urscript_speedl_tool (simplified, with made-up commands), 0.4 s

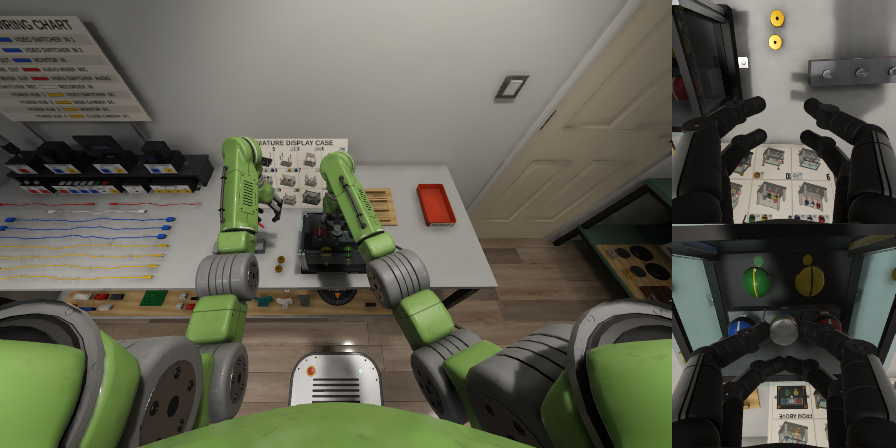R 5 643 449, 0 100 0, -100 0 0, 21, tips 18 -18 146, 18 19 146, -18 5 141, -18 -5 141. L -235 613 466, 0 100 0, -100 0 0, 35, tips 18 26 146, 18 -25 146, -18 -26 146, -18 25 146. Base. Head 0 55. Camera 816, 0 82 57, 100 0 0

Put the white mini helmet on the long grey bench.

right: speedl(in_tool([-0.001, -0.002, -0.010, 0.01, 0.00, 0.01]), a=5)
right: rq_move(245)
right: set_thumb([0.000, 0.021, -0.017])
right: set_index([0.000, -0.023, -0.026])
right: set_middle([0.000, -0.022, -0.017])
right: set_ring([0.000, 0.022, -0.017])
left: speedl(in_tool([0.000, 0.000, 0.000, 0.00, 0.00, 0.00]), a=5)
left: rq_move(178)
left: set_thumb([0.000, 0.000, 0.000])
left: set_index([0.000, 0.000, 0.000])
left: set_middle([0.000, 0.000, 0.000])
left: set_ring([0.000, 0.000, 0.000])
set_base([0.000, 0.000, 0.000])
set_head([0.00, 0.00])
